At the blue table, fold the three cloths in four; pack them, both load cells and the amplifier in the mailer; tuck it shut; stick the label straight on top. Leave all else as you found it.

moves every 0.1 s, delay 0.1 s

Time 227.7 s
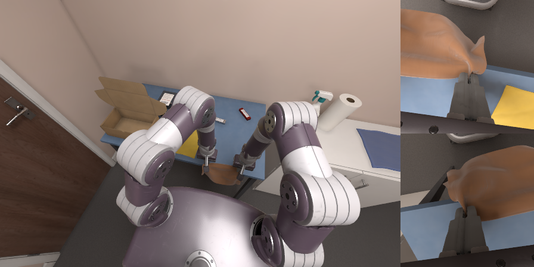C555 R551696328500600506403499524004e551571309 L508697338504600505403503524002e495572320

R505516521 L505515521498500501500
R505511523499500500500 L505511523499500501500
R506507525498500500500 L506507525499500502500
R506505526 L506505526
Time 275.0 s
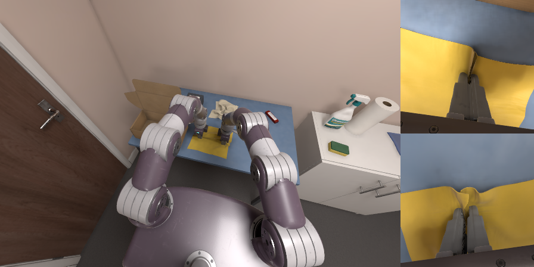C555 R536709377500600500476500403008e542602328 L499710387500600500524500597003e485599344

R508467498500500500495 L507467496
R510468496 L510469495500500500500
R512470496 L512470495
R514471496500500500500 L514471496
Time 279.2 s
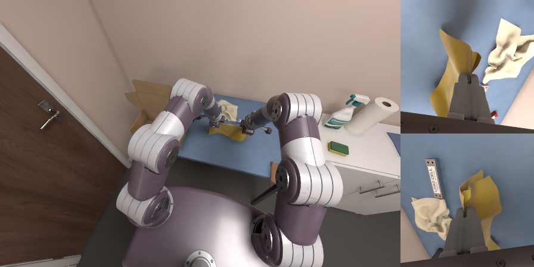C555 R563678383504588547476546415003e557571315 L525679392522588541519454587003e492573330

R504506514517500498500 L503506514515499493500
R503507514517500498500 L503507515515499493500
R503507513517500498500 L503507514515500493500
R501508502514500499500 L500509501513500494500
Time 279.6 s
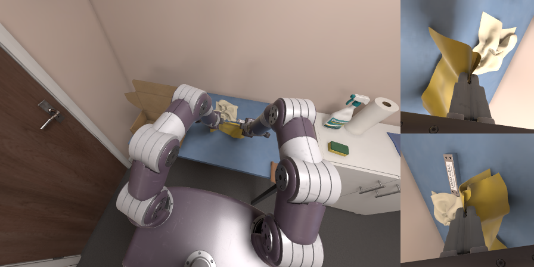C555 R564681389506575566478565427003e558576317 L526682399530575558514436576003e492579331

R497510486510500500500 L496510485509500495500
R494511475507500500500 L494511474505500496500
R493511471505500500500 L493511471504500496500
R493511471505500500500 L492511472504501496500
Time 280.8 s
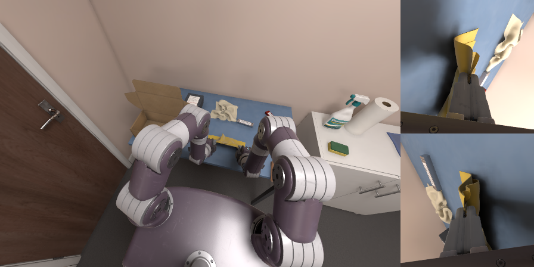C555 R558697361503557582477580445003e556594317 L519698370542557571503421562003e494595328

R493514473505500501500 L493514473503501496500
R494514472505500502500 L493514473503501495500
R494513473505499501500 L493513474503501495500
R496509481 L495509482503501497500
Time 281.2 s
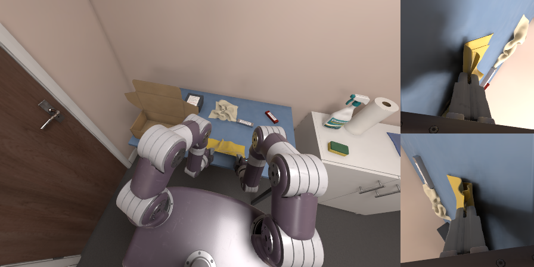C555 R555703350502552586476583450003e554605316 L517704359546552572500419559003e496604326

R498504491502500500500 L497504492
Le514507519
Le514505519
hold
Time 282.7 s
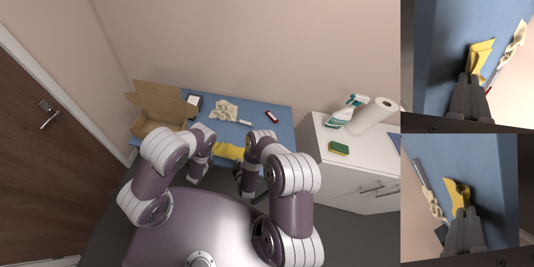C555 R554705346506551586479585451003e548609315 L516705356540552576503417555003e500607318

R501500497498504494500 L498500498503495508500
R501500497498504494500 L498500497502495508500
R501500497498504494500 L498500498502495508500
R500500497498503494500 L498500498503495508500
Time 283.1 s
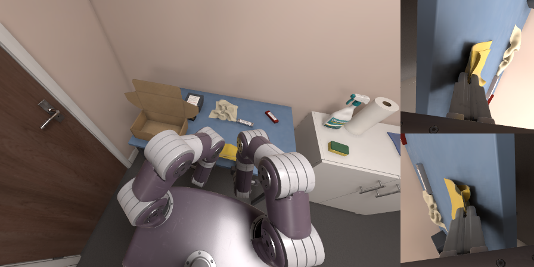C555 R554705345516553584484585450003e541609315 L515706355528553580510415552003e506607313

R501499497499502495500 L498500498502496506500
R501499498
hold
R501500499500501500500
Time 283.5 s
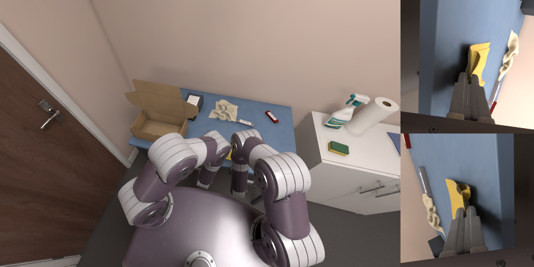C555 R554705345521553582488585449003e537609314 L515706355519553583514415551003e510607310

hold
R500499499500500500511 L499499499500500500511
R501497499 L499497500
R501495501500500500523 L500494501501500500515
R500493501 L501492502
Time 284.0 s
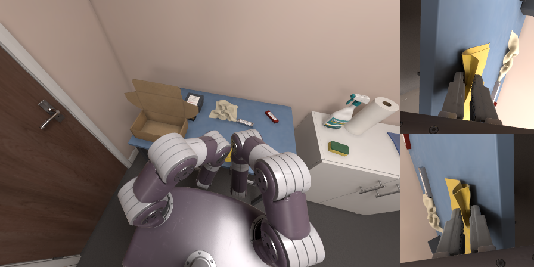C555 R554705345522553582488585449014e537608314 L515706354519553582514415551014e510607310

R499492501 L500492501500500500500
R499491497 L499491497
R498492493 L498492493
R498495493 L498495493e498496493
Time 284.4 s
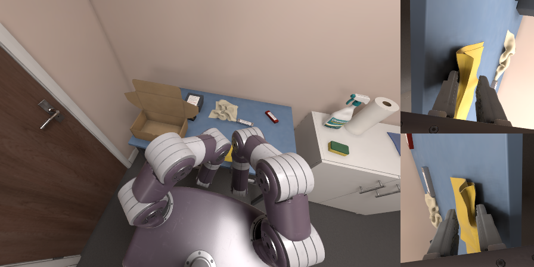C555 R554702345522553582488585448028e537605314 L515703355519553583514415551028e509603310

R499498497500500500503 L500497496500500500503
R500499499500500500504 L500499498500500500504
R498497494 L498498494
R496495486e495499499 L496495487e494496484
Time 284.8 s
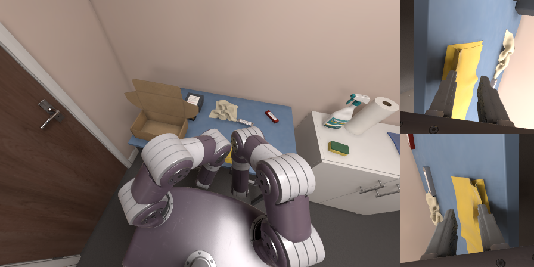C555 R554700343522553582488585448032e537604314 L515701353519553583514415551032e509602308

R495491482e486496492 L495491482
R499499498 L499499498e500500500
hold
R503504506499500500503 L501504506500500500503
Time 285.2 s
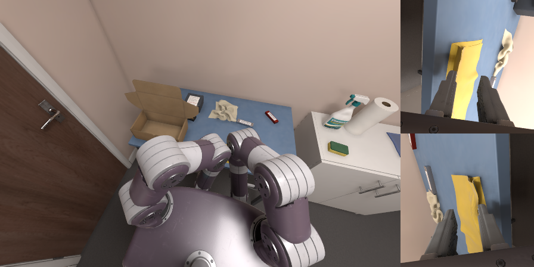C555 R553699340522553582488585449032e534604313 L514700350519553583514415551032e509601305

R500498501 L501498501
hold
hold
R501497499501499502500 L496497501499501498500
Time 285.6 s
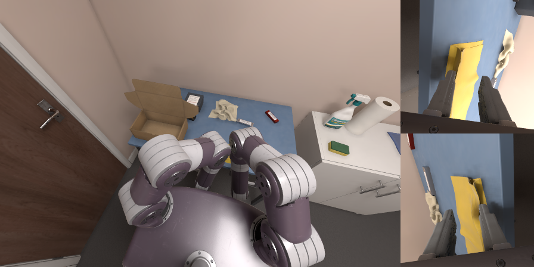C555 R553699341522554582488584448035e535603312 L514700350519553583514415551035e508601305

R503493500500497506503 L492493504496504494500
R504490501500496508500 L489490504495506491500
R504489501500495509500 L488489504495506490500
R504489500500495509500 L488489504495506490500
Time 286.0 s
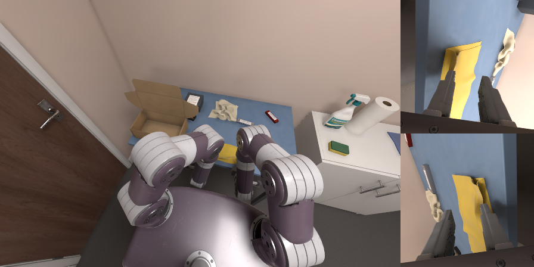C555 R554697341515555582484584447038e542600313 L511698352527555579510417554035e502598311

R504489499500496509504 L488488504494506490500
R503490501498499509500 L490489504492502492500
R502493502493504511500 L493491506488496495503
R501495503489507511500 L495491507485492498500
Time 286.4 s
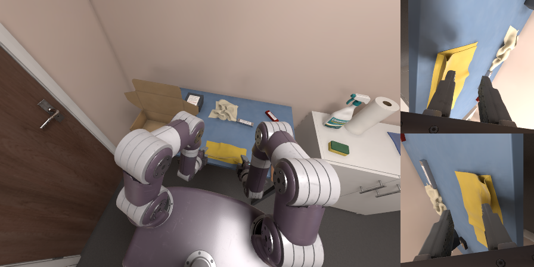C555 R556693341504557582476580446042e554595313 L506693354539557572503421561035e488592319

R501495504487509511504 L496491507484490498500
R501495504487510511500 L496491506484489499500
R501495503487510510500 L495492506484489499500
R501496503487510509500 L496491506484489499500
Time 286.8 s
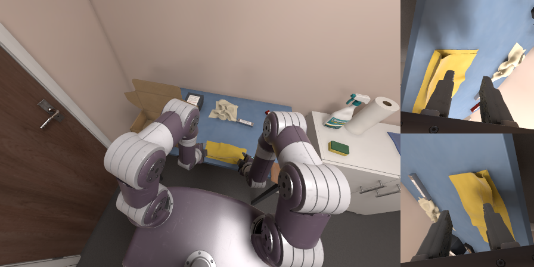C555 R557691343503571571457565437046e556583312 L505690357532571562491437577038e485580319

R501496503487511509504 L496491506485489499503
R501495504487512509500 L495491506485488500500
R501495503487512508500 L495492507485488500500
R500496503487512507500 L497493506485487500500
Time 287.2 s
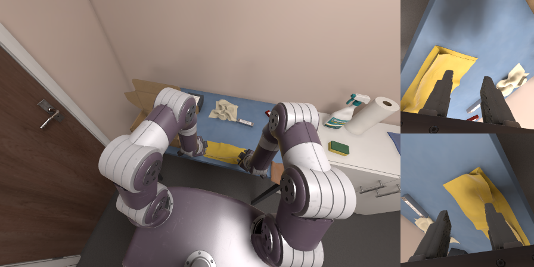C555 R557690344503581558441548435050e556573310 L503687359525582551479453586041e483571319

R499498503487512507504 L498494505486487501500
R498499502487513507500 L498495504486487501500
R498499502487513506500 L498496505486487501500
R498499501487513505500 L499496504486487501500
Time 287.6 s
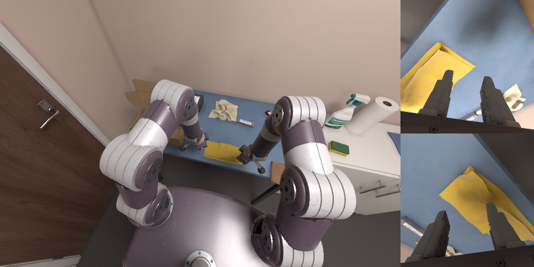C555 R557689346502592539424527441054e555568310 L502685362516592535460473588041e483566320

R498499502487513505504 L499496504487487502500
R498499502487513504500 L498495504487487503500
R499500502487513503500 L498496504487487504500
R499499502487514502500 L499496504488486504500
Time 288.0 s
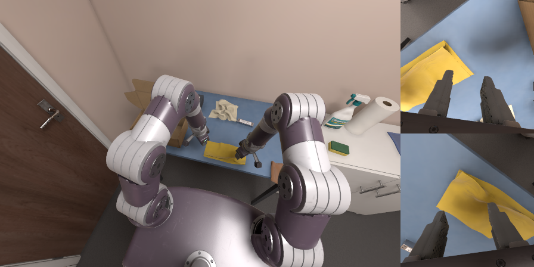C555 R556689347501597523414513451058e555567311 L501683364509597521446487583041e483565323

R498499502487514502503 L499496504488486504500
R494499503490515502500 L499496504490485503500
R489501504494516501500 L499497505494484502500
R484501504497518500500 L499498505497483501500
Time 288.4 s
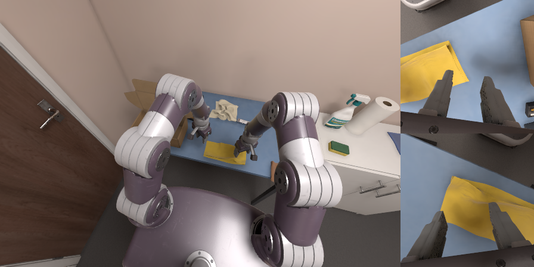C555 R555689348500600503404501471061e554570314 L501682366501600502429499570041e484568327

R481501505499519500500 L499498505499482500500
R480501505500519500500 L499497506500481500500
R481501506501519500503 L500497506500481500500
R481501506500519500500 L500498506500481500500
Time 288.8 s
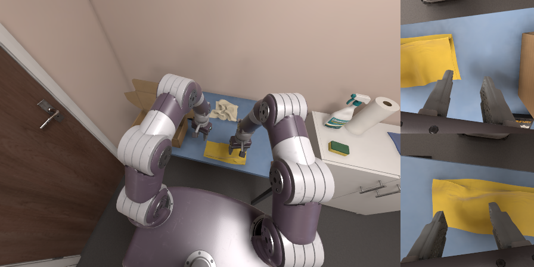C555 R548690351500600500400500498061e549572316 L501681369500600500413500549041e484569329

R480501506500519501500 L500498505501481500500
R485501504500514501500 L500498503501486500500
L501498501
R499499499 L500499500500498500500
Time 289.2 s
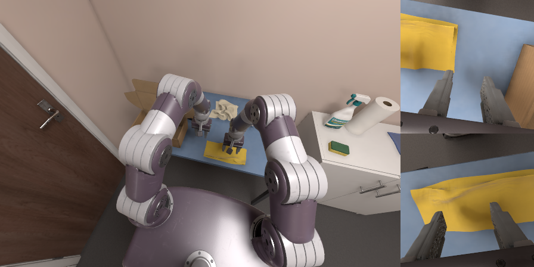C555 R540690353500600500403500523064e545574317 L501680371500600500403500526041e484569329

R500499499501500500500
L500499499
R500499499500500500500
hold
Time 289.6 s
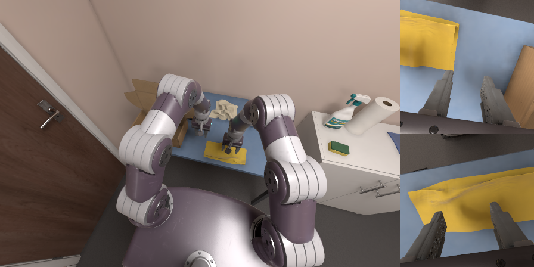C555 R540690353500600501403500524064e544574317 L501680371500600500403500524041e484569330

hold
R499505502
R496514507500500500497
R493521510
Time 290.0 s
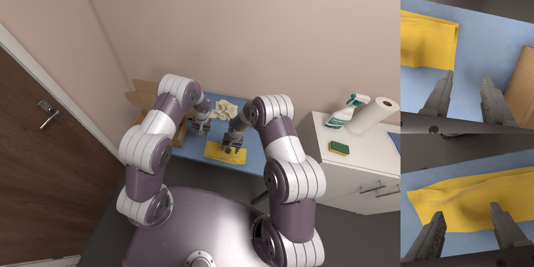C555 R540692354500600500403500524064e544574318 L501680371500600500403500524041e484569330

R493523512
R494523510
R497523509
R499520506
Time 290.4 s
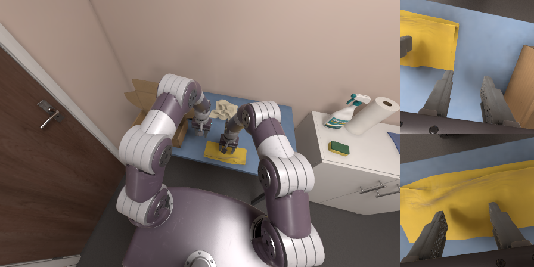C555 R537702359500600500403500524061e542584322 L501680371500600500403500524041e484569330

R500515502
R500510500
R500507499
R500504499
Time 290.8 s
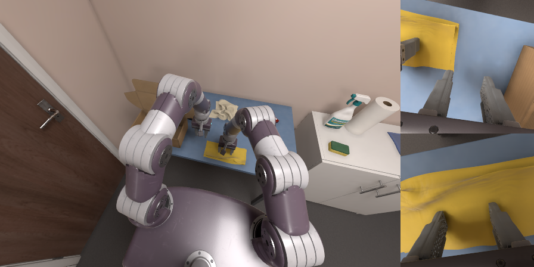C555 R537708360500600500403500524061e542591324 L501680371500600500403500524041e484569330

hold
hold
R500501499500500500494
R501501499
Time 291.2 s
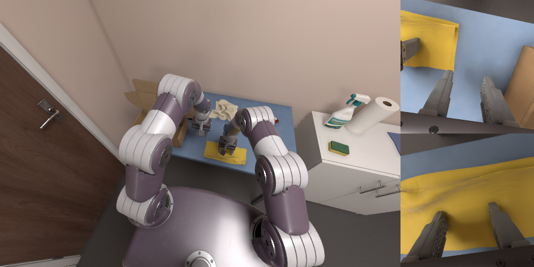C555 R537709361500600500403500524060e542592324 L501680371500600500403500524041e484569330

R502501498500500500490
R502501498500500500490
R502501498500500500492
R502501498
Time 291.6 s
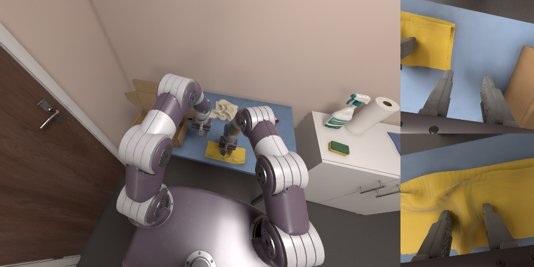C555 R537709361500600500403500524038e542592324 L501680371500600500403500524041e484569330

R502501498500500500492
R503501498
R503501498500500500493
hold
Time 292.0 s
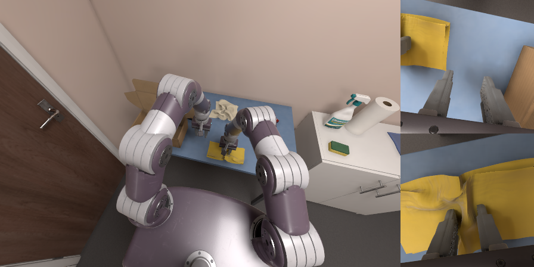C555 R538708361500600501403500524023e543592324 L501680371500600500403500524041e484569330

R502501498500500500492
R502501497
R502501497500500500494
R503501497
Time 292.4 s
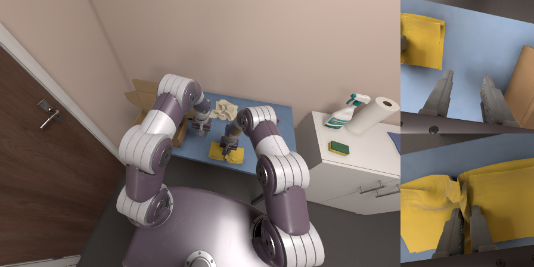C555 R539708360500600501403499524009e543591324 L501680371500600500403500524041e484569330

R503501497499500500495
R502501497499500500495
R502501498
hold
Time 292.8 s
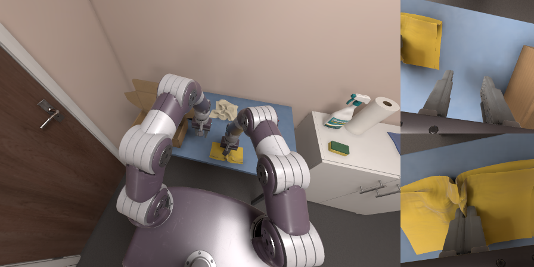C555 R540708360500600500403499524004e544591324 L501680371500600500403500524041e484569330

hold
R501500498500500499490
hold
R500501498500500500500
hold
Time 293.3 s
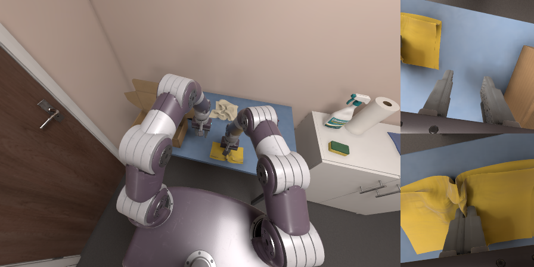C555 R540708360500600500403500524004e544591324 L501680371500600500403500524041e484569330

hold
R501487498
R501474498
R501466499500498500500
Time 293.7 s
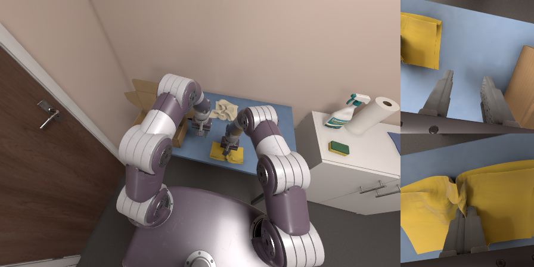C555 R540707360500600500403500524004e544590324 L501680371500600500403500524041e484569330

R502466499500496500500
R504466499500493500500
R505467500499491500500
R506467500499490500500
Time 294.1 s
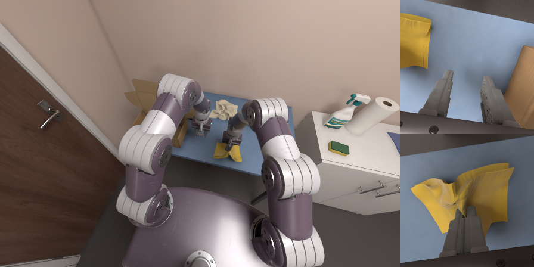C555 R541693360500600501402500519004e545578320 L501680371500600500403500524041e484569330

R507470500500489500500
R512479500500486500500
R517489500499482500500
R520494501500481500500
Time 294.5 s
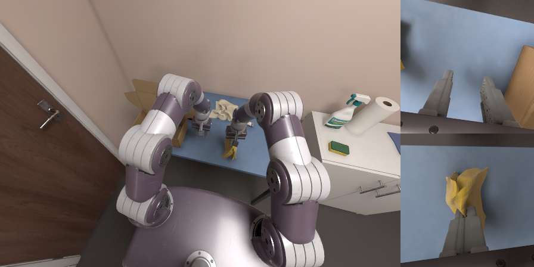C555 R544681360500600501400500502004e548570316 L501680371500600500403500524041e484569330

R520494501500480500500
R520493500500480500500
R520493500500481499500
R519494500500481499500
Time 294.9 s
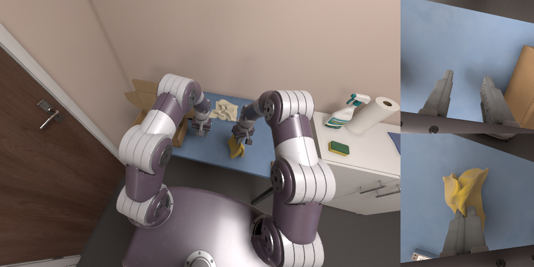C555 R552679361499600500404499474004e553569315 L501680371500600500403500524041e484569330

R519494501500480500500
R519493501500480500500
R520493501501481500500
R520496501501481500500
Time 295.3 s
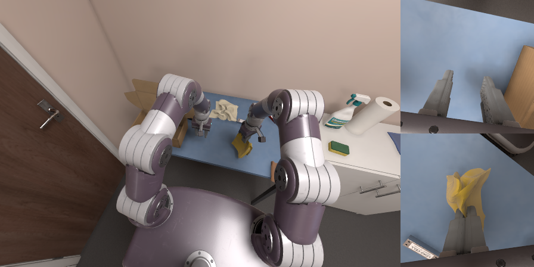C555 R560677361500600500415500448004e557568314 L501680371500600500403500524041e484569330

R520498501500480500500
R521499501500480499500
R521499502500481499500
R521499502500481500500
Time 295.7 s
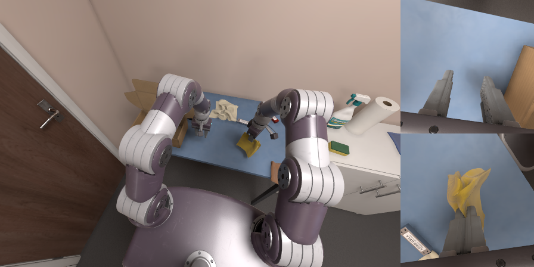C555 R569676362500600500433500426004e562568314 L501680371500600500403500524041e484569330

R521499502500480500500
R521499501500480500500
R519499501501482500500
R512499501501489500500
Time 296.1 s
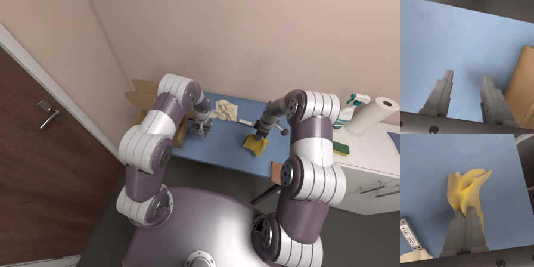C555 R578676363500600500456500410004e567570315 L500680371500600500403500524041e484569330

hold
R500499499500499499500
hold
hold
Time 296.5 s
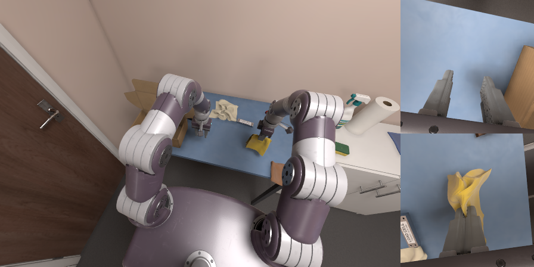C555 R581676364500600501465501406004e569570314 L500680371499600500403500524041e484569330

hold
hold
hold
R506499501502494500500
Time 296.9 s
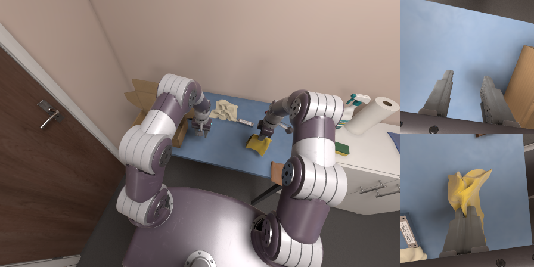C555 R581676364500600501465501406004e569570314 L500680371499600500403500524041e484569330

R512500503504488499500
R512501507510491496500
R508501510516497495500
R505500511519499494500
